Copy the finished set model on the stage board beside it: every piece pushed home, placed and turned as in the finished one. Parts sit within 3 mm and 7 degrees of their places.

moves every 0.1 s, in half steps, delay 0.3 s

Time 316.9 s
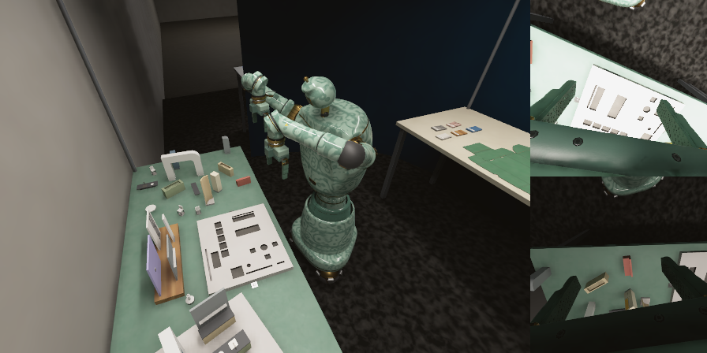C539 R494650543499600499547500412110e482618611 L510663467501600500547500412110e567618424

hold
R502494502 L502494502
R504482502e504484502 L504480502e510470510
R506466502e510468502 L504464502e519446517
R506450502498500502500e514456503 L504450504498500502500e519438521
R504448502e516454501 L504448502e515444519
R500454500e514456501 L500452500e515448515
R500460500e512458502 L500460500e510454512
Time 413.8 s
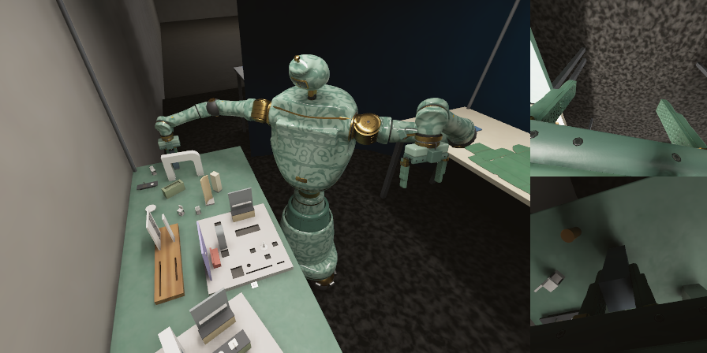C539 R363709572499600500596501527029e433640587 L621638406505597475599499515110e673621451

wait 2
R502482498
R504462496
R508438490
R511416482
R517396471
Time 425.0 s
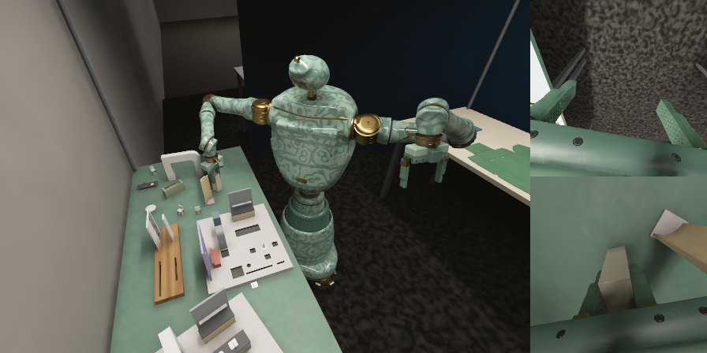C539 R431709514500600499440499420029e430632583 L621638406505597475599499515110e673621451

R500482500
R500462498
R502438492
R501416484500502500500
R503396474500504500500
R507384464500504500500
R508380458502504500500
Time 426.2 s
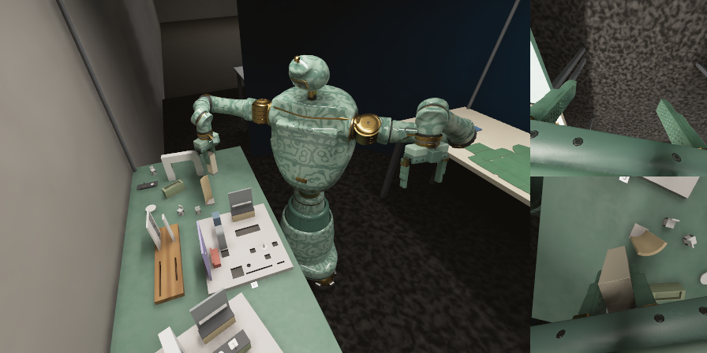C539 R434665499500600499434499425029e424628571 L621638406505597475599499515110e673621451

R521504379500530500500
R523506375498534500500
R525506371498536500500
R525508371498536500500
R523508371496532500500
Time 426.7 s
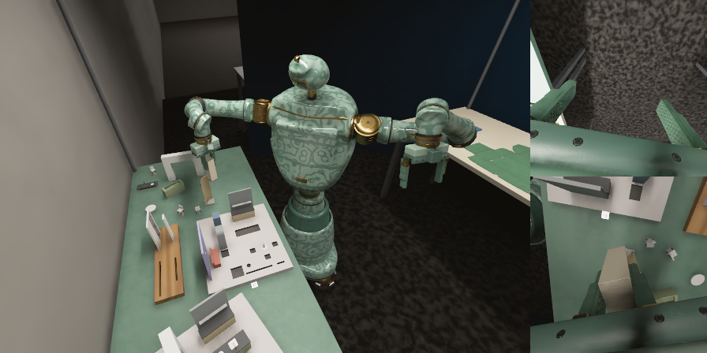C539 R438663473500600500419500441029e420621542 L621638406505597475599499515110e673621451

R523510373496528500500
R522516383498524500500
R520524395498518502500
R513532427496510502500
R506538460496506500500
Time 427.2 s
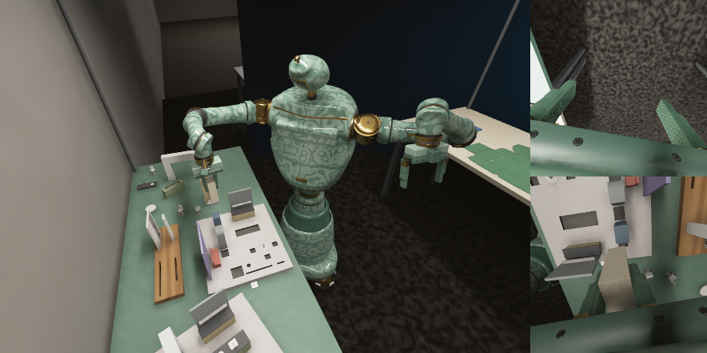C539 R444666440500600500406501466029e428621509 L621638406505597475599499515110e673621451

R501532486
R500522498
R500510500
hold
hold
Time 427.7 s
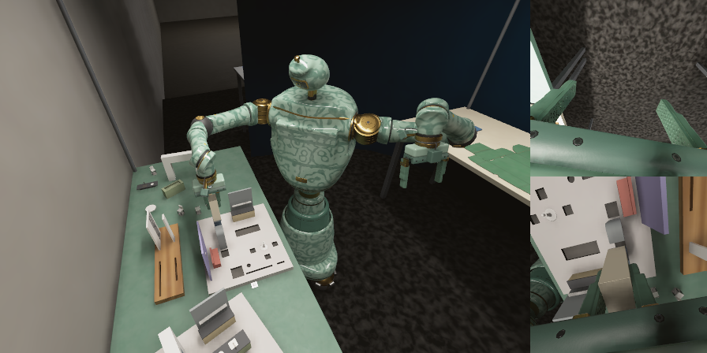C539 R446674429500600499404500472029e432626500 L621638406505597475599499515110e673621451

hold
R498502502
R498506502502500502500
R498522502
R500540502
R500556502
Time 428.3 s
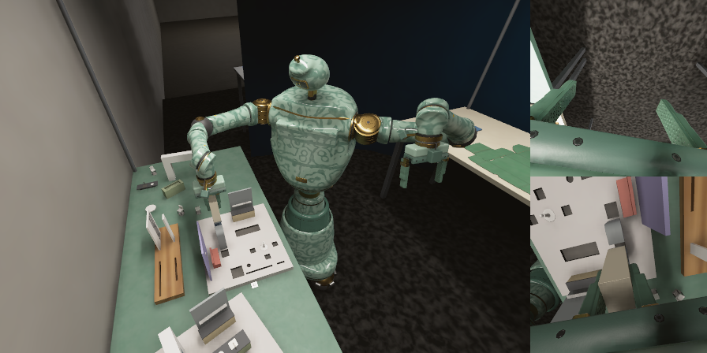C539 R446676429499600499404499472029e432626500 L621638406505597475599499515110e673621451

R500560500
R500562500
R502560502
R502554502
R500546502
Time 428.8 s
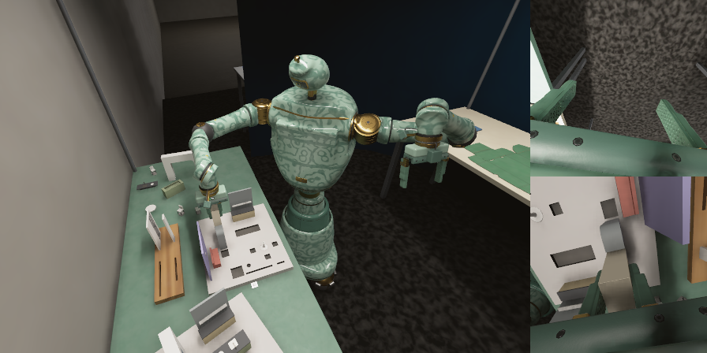C539 R445691429499600500404499472029e432634500 L621638406505597475599499515110e673621451

R500534502
R500520500
R502508500
hold
hold
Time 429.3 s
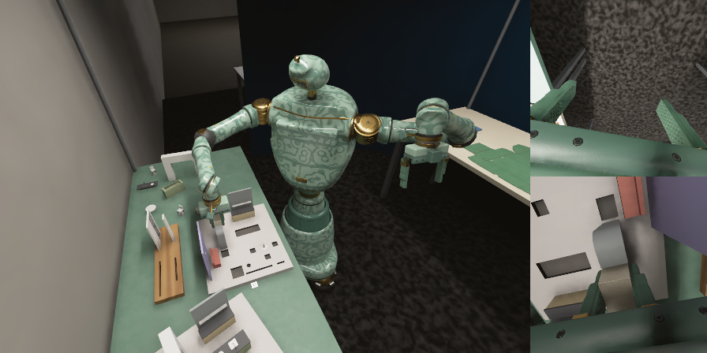C539 R445701429499600499404499472029e433640500 L621638406505597475599499515110e673621451

hold
R498502500498500498500
R498508500
R500510500
R500510500
R500510500
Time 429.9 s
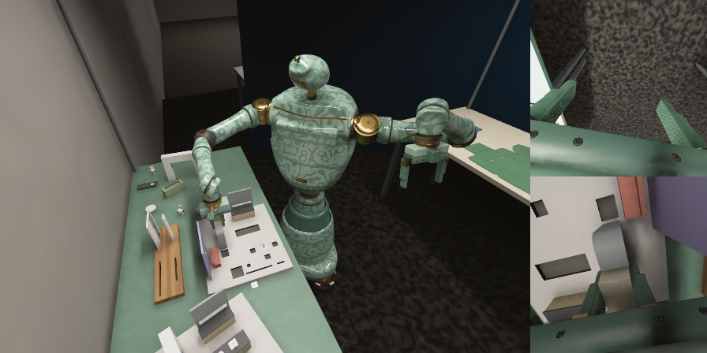C539 R445702429500600499404499472029e433641501 L621638406505597475599499515110e673621451

R500512502
R500512502
R500512500
hold
hold
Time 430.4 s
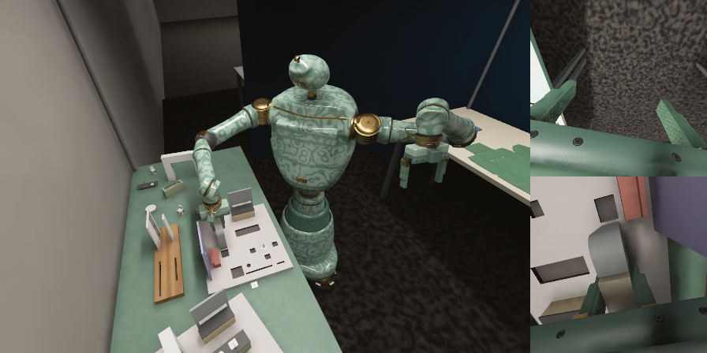C539 R445705429500600499404499472029e433643501 L621638406505597475599499515110e673621451

hold
R500502500498498500512
hold
R500500502500500498500
hold
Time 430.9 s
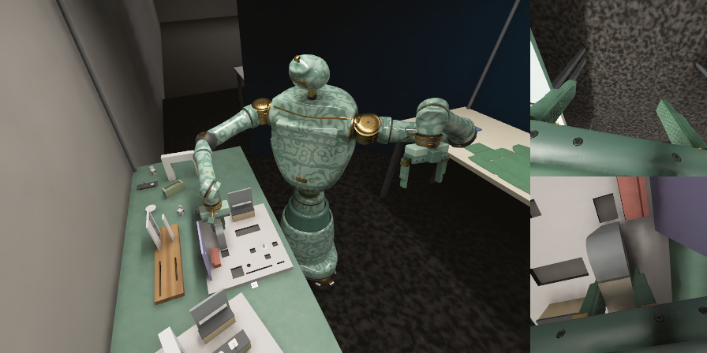C539 R445706429500600499404499472032e433643500 L621638406505597475599499515110e673621451

hold
hold
R500470500500500500519
R500440500
R496422504e490464508
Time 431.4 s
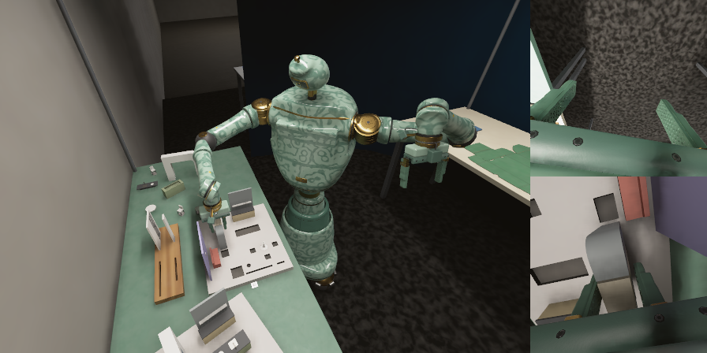C539 R445706429500600499404500471041e433644501 L621638406505597475599499515110e673621451

R489426514500502500500
R467444537500508500500
R448470562502516500500
R429490583502524500500
R419502593500530500500
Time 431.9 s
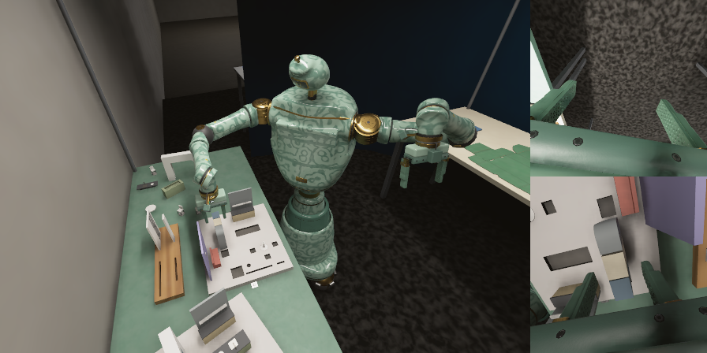C539 R442690433500600498404500474060e430635505 L621638406504597475599499515110e673621451

R418512597500536500500
R416520599502542500500
R416524599502544500500
R418526597502546500500
R420526595502546500500
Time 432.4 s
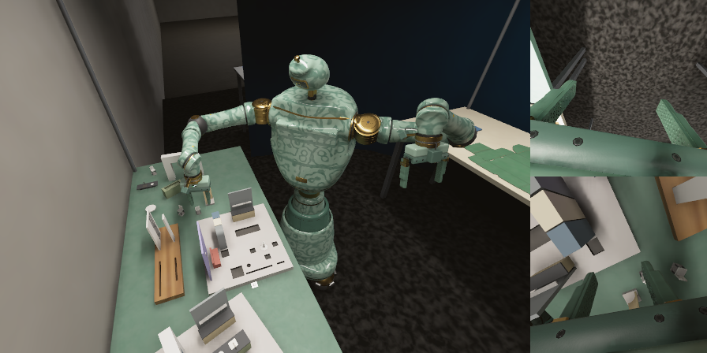C539 R419691459500600498400500507060e420635530 L621638406504597475599499515110e673621451

R418528597502546500500
R418526595500546500500
R418526597500544500500
R418526597500542500500
R421526593500538500500
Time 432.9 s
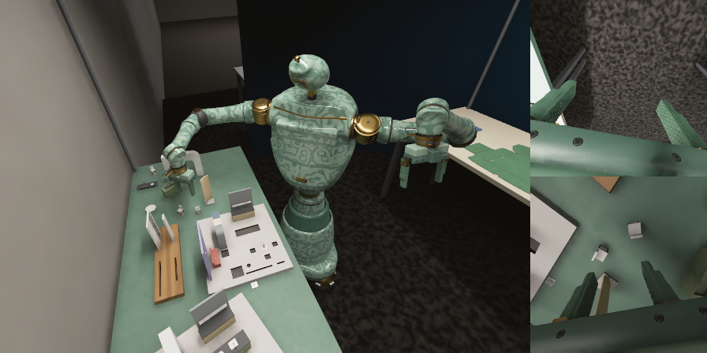C539 R397699485500600499413501548060e420636552 L621638406504597475599499515110e673621451

R423524589502532502500
R431522581502524502500
R448518562500516500500
R464516543500510500500
R475512527
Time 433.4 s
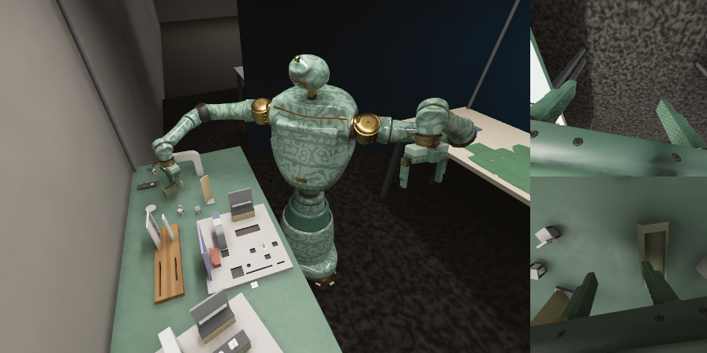C539 R379705507500600499429500571060e422636564 L621638406504597475599499515110e673621451

R487510515500502502500
R496506506
hold
hold
hold
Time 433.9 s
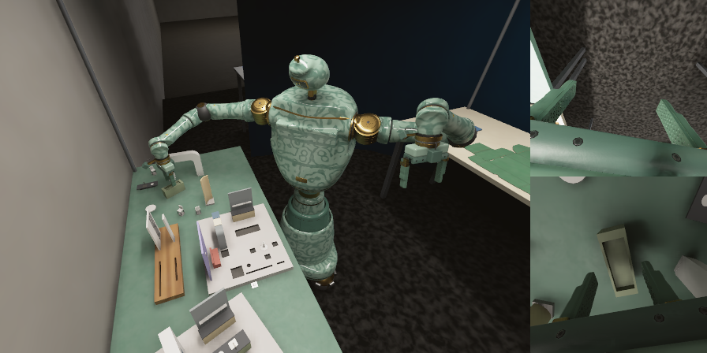C539 R373708514499600499433500574060e422636565 L621638406505597475599499515110e673621451

R500524502
R502548504
R502556502
R502548500
R500532500
R500520502
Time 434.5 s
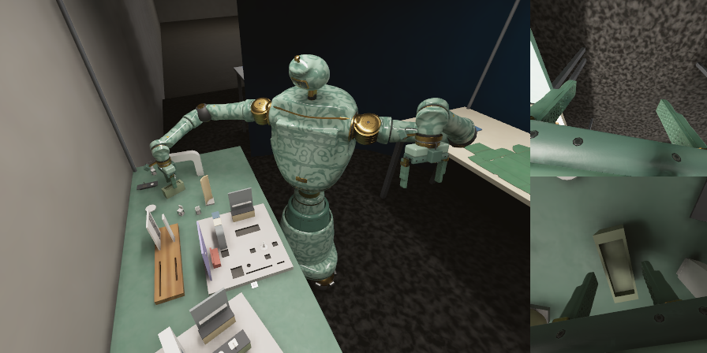C539 R373716515499600499433500574060e422639563 L621638406505597475599499515110e673621451

R500510500
hold
hold
R500498502500500500460
R500498502500500500460
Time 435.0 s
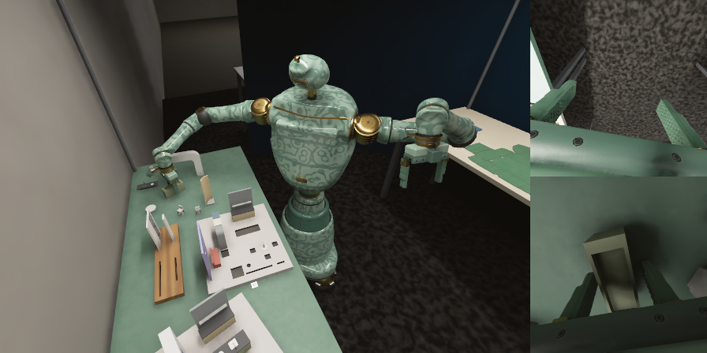C539 R373722514499600499433500574060e422641562 L621638406505597475599499515110e673621451

R500498500500500500460
R500498500500500500490
R500498500500500500490
R502498500500500500490
hold
hold
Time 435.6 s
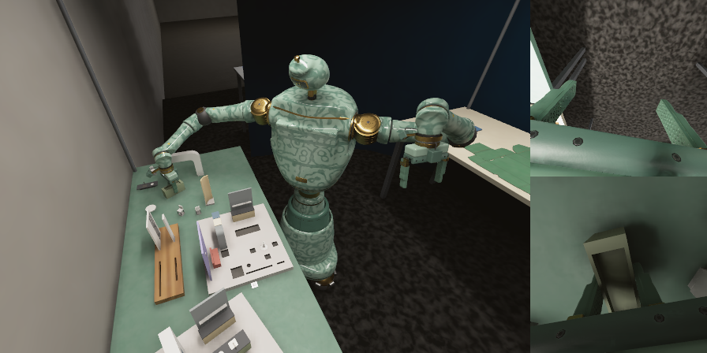C539 R373722514499600499433500574037e422641562 L621638406505597475599499515110e673621451

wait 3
R504482498
R510460494
R525436481500502500500
R543418468500504500500
R560406456500504500500
R572402447502506498500
